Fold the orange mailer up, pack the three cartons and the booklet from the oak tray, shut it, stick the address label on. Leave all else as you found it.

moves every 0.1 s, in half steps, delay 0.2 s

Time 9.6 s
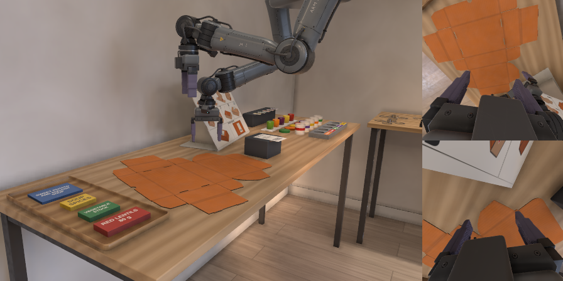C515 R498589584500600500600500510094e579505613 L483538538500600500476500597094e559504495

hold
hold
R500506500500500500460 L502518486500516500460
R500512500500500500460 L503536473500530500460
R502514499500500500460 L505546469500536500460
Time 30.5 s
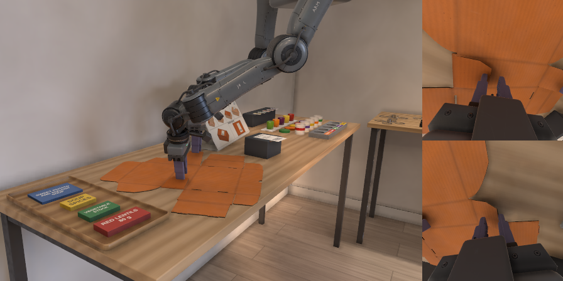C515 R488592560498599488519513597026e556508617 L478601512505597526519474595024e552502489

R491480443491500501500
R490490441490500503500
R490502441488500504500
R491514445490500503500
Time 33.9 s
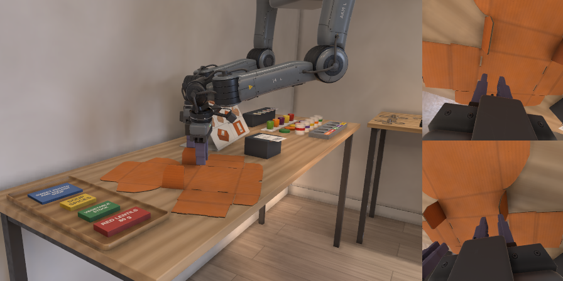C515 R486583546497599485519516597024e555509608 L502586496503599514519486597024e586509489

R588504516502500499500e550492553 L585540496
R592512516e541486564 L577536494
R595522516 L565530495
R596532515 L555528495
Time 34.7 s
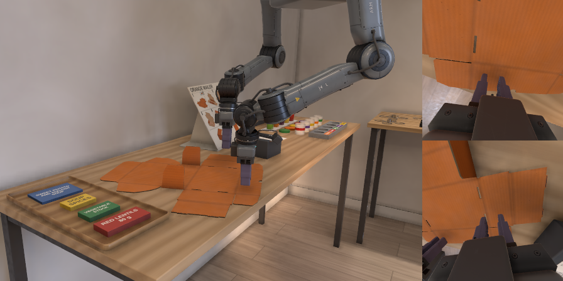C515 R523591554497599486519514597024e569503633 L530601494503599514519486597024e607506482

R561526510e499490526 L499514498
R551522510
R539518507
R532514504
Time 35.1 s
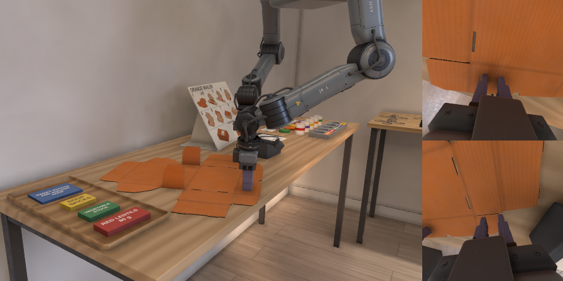C515 R537596556497599486519514597024e569501639 L530603494503599513519486597023e607506481

R517506503
R506502501
hold
hold
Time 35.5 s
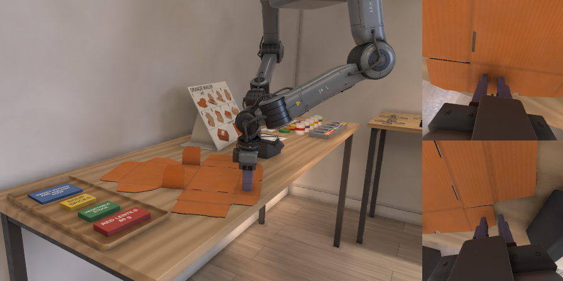C515 R542599557497599486519514597024e570500640 L530603494503599513519486597023e607506481

R497508495
R494516492
R495520493
R497520500
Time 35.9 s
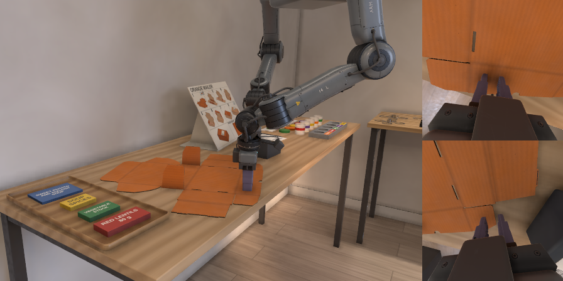C515 R542600556497599486519514597024e570501638 L530603494503599513519486597023e607506481

R498516501
R498508497
R499504491
R497502485
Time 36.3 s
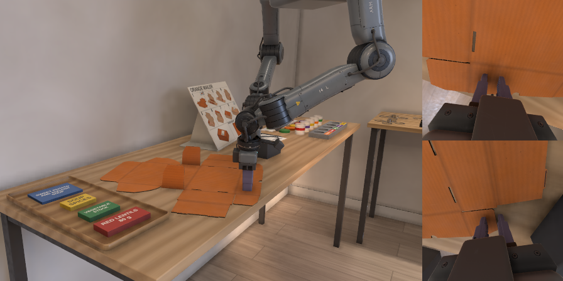C515 R542604556497599486519514597025e569502636 L530603494503599513519486597023e607506481

R496502481
R496502483
R497498485
R497494485
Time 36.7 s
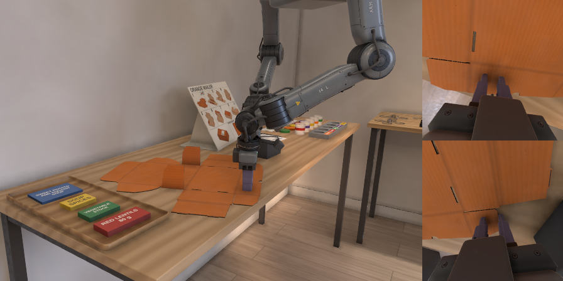C515 R541604554498599488520513597026e569503634 L530603494503599513519487597024e607506480

R497484485
R498472487 L501510504
R496464483
R497460478
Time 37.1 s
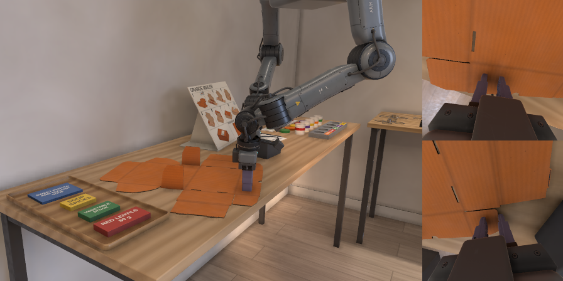C515 R541602553498599488519513597026e569502635 L530603493503599513519487597024e606506480

R494460470e494500502
R493460466
R492464457
R491472453494500502500
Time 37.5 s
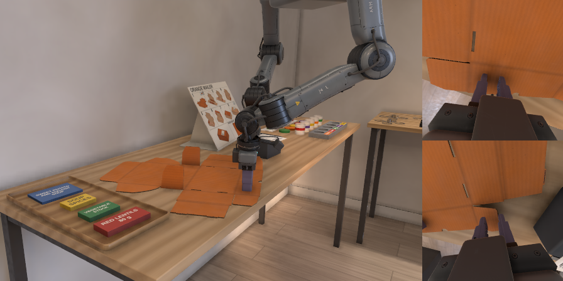C515 R541593550498599488519513597026e568502635 L530603493502599512519487597024e606506480

R489480446491500501500
R490490444490500503500
R490500444490500503500
R489512449490500503500
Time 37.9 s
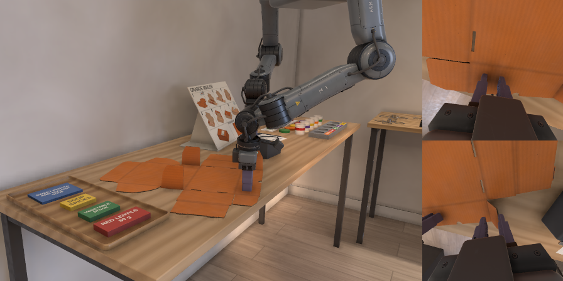C515 R538586539497599484520517597025e567504630 L530603493502599513519487597024e606506480

R491522453491500501500
R492530461491500501500
R494536470492500503500
R494534470494500502500
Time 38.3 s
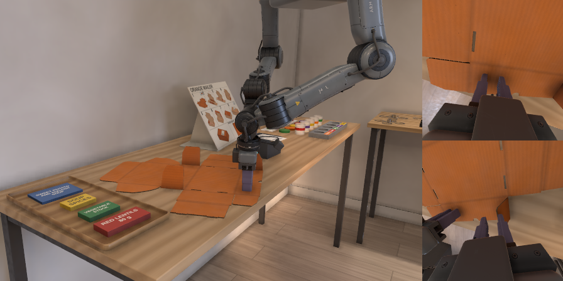C515 R536587528495597477519523595024e566507622 L530603493503599513519487597023e606506480

R495530472493500500500
R495530479
R496532488e486504480
R497530492
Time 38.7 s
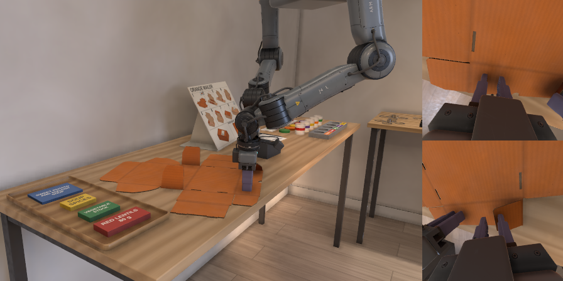C515 R535595522495596473519528594024e565508616 L530603493502599513519487597024e606506480

R499526498
R501518502
R502510503
R502510503
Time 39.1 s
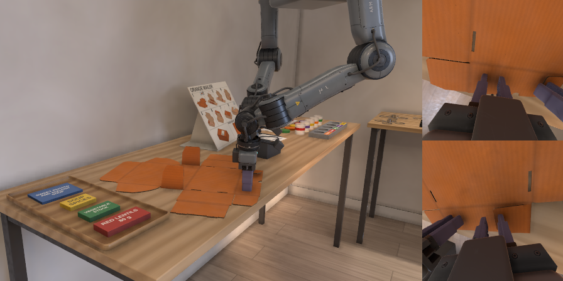C515 R534600521495596472519528594024e563508613 L530603493503599513519487597024e606506480

hold
hold
L496490483
L488472459503502500500
L482474429
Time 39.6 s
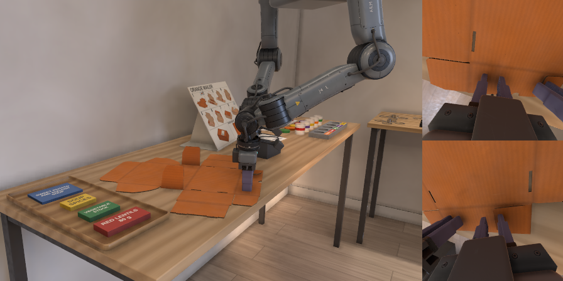C515 R534601521495596473519528594024e563508613 L529602492503599513519487597024e607507481

L481490415
L481498415
L485500427
L490506444
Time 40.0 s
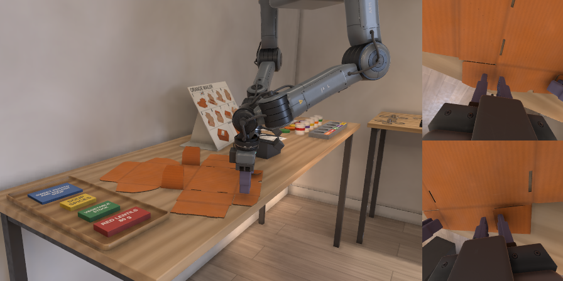C515 R534601521495596473519528594024e563508613 L525599475502599514520486597024e602508480

L492516461
L498522480
L500524493
L501516502
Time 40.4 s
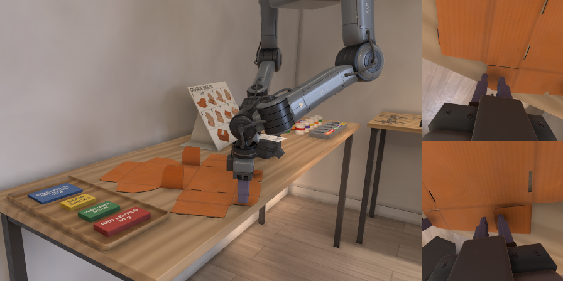C515 R534601521495596473519528594024e563508613 L524603466503599514520486597024e597508477

L500506503
L501504509
L503504515
L504504519
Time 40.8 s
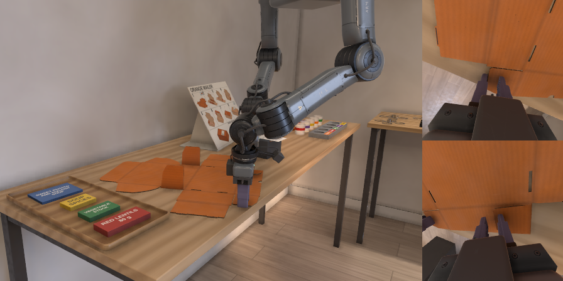C515 R534601521495596473519528594024e563508613 L524604466503599513519486597024e597508476

L504502519
L504500519
L504496519
L504486519
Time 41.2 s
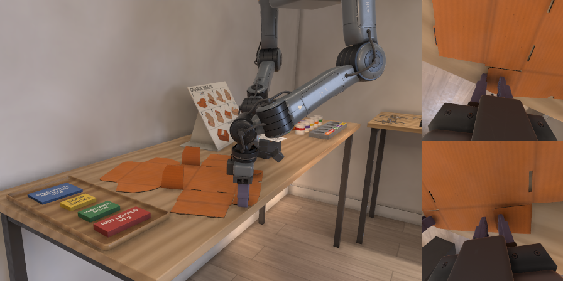C515 R534600521495596473519527594025e563508613 L524603467502599512519487597026e598508476

L505478521
L505472524
L506468530
L508464536
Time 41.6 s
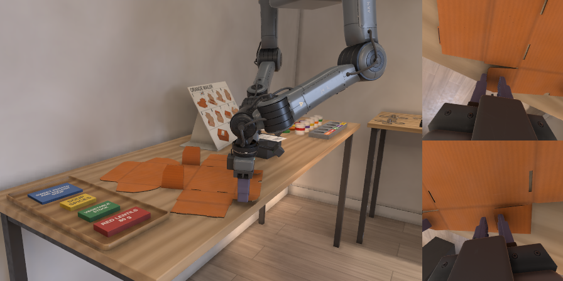C515 R534601521495596473519527594025e563508613 L524598468502599512519488597026e600508478

L510466542
L509472547
L513478552506500498500
L513484560509500499500
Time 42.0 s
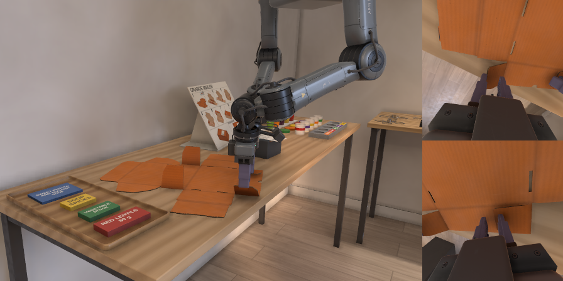C515 R534601521495596473519527594025e563508613 L525590474502599512520488597025e603507485

L514494561510500497500
L512504562512500496500
L514514561513500498500
L513524560513500498500
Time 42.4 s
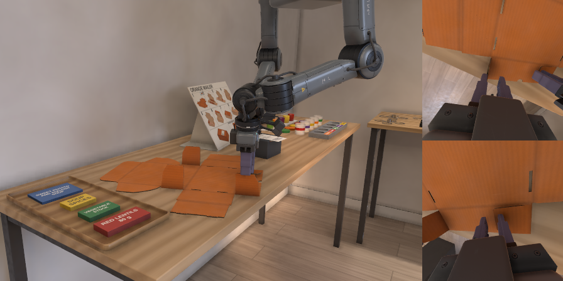C515 R534601521495596473519527594025e563508613 L527586484504599516519483597024e605506494

L513532552510500497500
L509538540509500499500
L509534533509500499500
L505530528507500500500
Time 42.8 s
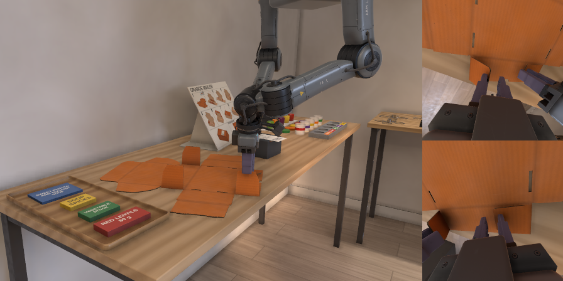C515 R534601521495596473519528594024e563509613 L530591496505597524519476595024e606506495

L505530521
L502530513
L501530509
L501526504
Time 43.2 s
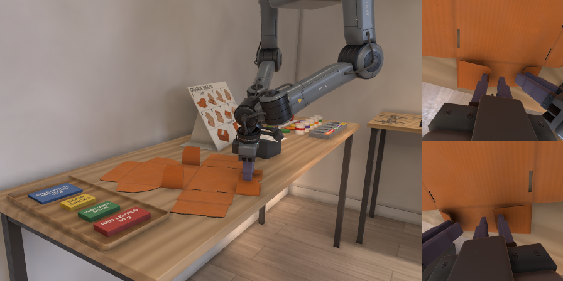C515 R534601521495596473519528594024e563508613 L531598500505596527519473594024e605507492

L501518502
L503512500
L503512500502500499500
hold
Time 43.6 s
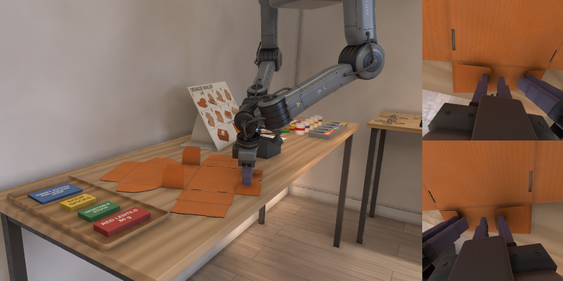C515 R534601521495596473519528594024e563508613 L531601501505596526519473594023e605507490

hold
R502486503500500500500
R503460508503500500500
R504442519504500499500
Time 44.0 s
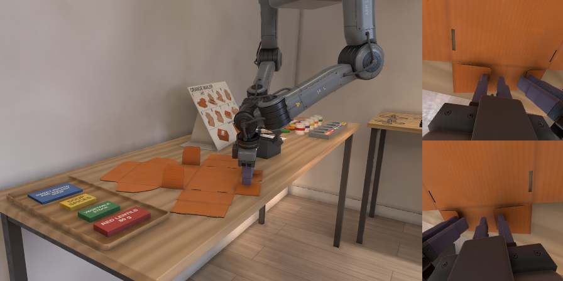C515 R535599521495596473519527594024e563508614 L531601501506596527519473594022e604507490

R506440533508500497500
R508448543510500497500
R509458547512500499500 L503508500
R510470549512500499500 L502488499498500501500
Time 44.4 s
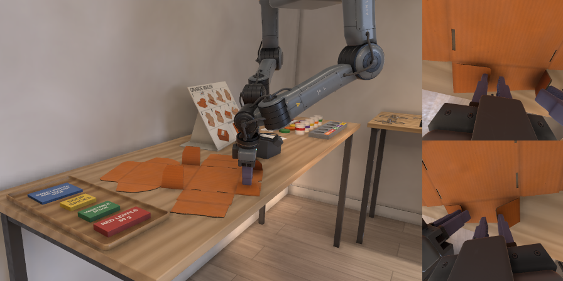C515 R536587527496598479519522596024e566507621 L531601501505596527519473594023e604507490

R506480543512500496540 L500464493494500502500
R478488518510500497540 L496446481488500501500
R445498492509500499540 L492442469484500502500
R421508475510500497540 L490448455479500505500
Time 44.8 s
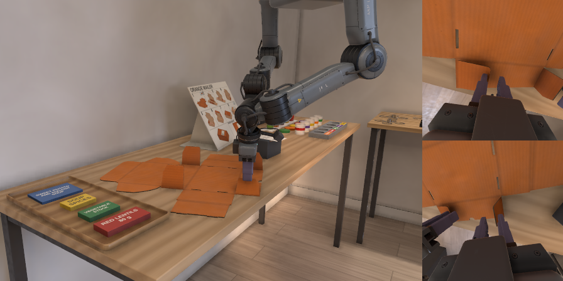C515 R535582536497599487520513597024e566506626 L530594499505597522519477595024e608506491

R414518468512500496540 L491458453477500506500
R419534462510500497539 L490470451476500505500
R428548460509500499500 L490480455481500504540
R442550463509500499500 L500488458487500502540
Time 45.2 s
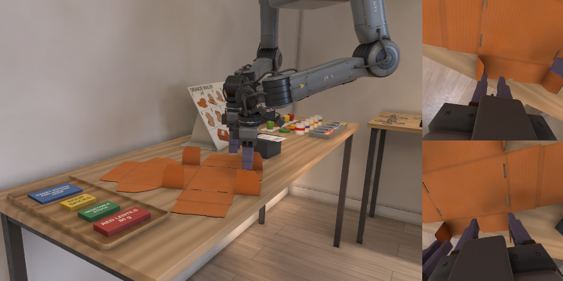C515 R518586529499600495520505598064e560509609 L528584489501600505520494598024e612505481

R452546468507500500500 L507494465496506501540
R466544480 L506498481500534500540
R480542489503500500500 L502500496500566500535
R492538496e476496480 L500500500500580500500
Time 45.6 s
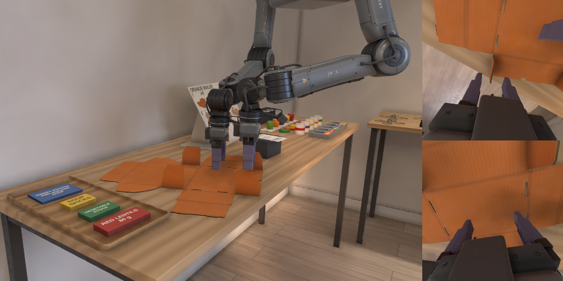C515 R507597522500600500520500598090e550508595 L529582482500600500531500595059e613504476

R497530495 L499500498500582500500
R498526501 L498502501502582499500
R501524502 L500502500502582499500e471498452
L500500500500582500500
